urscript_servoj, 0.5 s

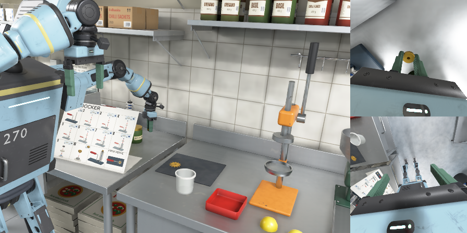R joints 136 13 -79 72 -63 115 -112, 429 -52 491, 0 0 -100, 0 -100 0, 110. L joints -3 106 -56 58 -20 50 162, 147 819 48, -1 1 -100, 76 -65 -1, 27. Torso joints 491. Base. Camera 1030 -730 684, -40 87 -29, 90 43 5
servoj([2.3771, 0.2182, -1.3750, 1.2490, -1.1039, 2.0113, -1.9474]) # right
rq_move(0) # right
servoj([-0.0599, 1.8499, -0.9850, 1.0078, -0.3572, 0.8650, 2.8274]) # left
rq_move(192) # left
set_torso([0.491])
set_base([0.000, 0.000, 0.0000])

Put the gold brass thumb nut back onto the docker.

servoj([2.3786, 0.2186, -1.3741, 1.2497, -1.1033, 2.0118, -1.9464]) # right
servoj([0.1225, 2.0704, -1.2507, 1.0891, -0.2071, 0.9923, 2.8292]) # left
rq_move(254) # left
